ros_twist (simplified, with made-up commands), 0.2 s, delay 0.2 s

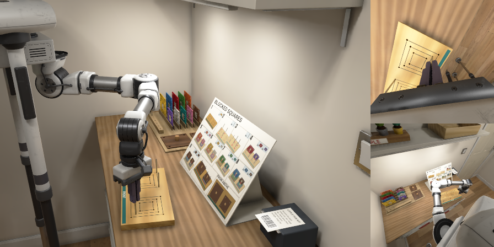R 319 -532 83, 0 0 -100, -96 -27 0, 3. Base. Camera -34 -1385 702, 49 78 -38, 85 -53 0

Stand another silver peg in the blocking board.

twist: {linear: {x: -0.001, y: 0.000, z: -0.028}, angular: {x: 0.00, y: 0.00, z: 0.00}}
gripper: {position: 0.000}
cmd_vel: {linear: {x: 0.000, y: 0.000}, angular: {z: 0.00}}
